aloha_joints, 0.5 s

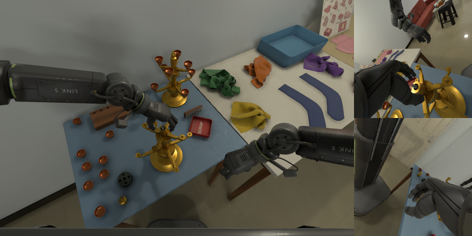R joints 78 71 -114 128 -81 42 116, 293 -181 182, 0 0 -100, -26 97 0, 20, tips 13 23 105, 20 56 105, 5 56 106, -8 34 55, -18 33 50. L joints 97 42 -117 114 -78 32 151, 423 49 257, 2 -2 -100, -3 100 -2, 46, tips 13 -10 104, 20 -68 105, 5 -68 105, -8 -34 55, -18 -33 50. Torso joints 871. Base. Head 0 54. Camera 127 -1 731, 58 0 -81, 0 -100 0
[1.686, 0.733, -2.037, 1.992, -1.353, 0.554, 2.644, 0.57, 0.013, -0.010, 0.104, 0.020, -0.068, 0.105, 0.005, -0.068, 0.105, -0.008, -0.034, 0.055, -0.018, -0.033, 0.050, 1.356, 1.241, -1.990, 2.233, -1.410, 0.730, 2.025, 0.25, 0.013, 0.023, 0.105, 0.020, 0.056, 0.105, 0.005, 0.056, 0.106, -0.008, 0.034, 0.055, -0.018, 0.033, 0.050, 0.871, 0.000, 0.000, 0.000, 0.001, 0.950]

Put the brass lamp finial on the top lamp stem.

[1.693, 0.966, -2.145, 2.383, -1.792, 0.540, 2.983, 0.57, 0.013, -0.010, 0.104, 0.020, -0.068, 0.105, 0.005, -0.068, 0.105, -0.008, -0.034, 0.055, -0.017, -0.033, 0.050, 1.359, 1.242, -1.989, 2.236, -1.409, 0.733, 2.027, 0.26, 0.013, 0.023, 0.105, 0.020, 0.056, 0.105, 0.005, 0.056, 0.105, -0.008, 0.034, 0.055, -0.018, 0.033, 0.050, 0.870, 0.000, 0.000, 0.000, 0.003, 0.949]
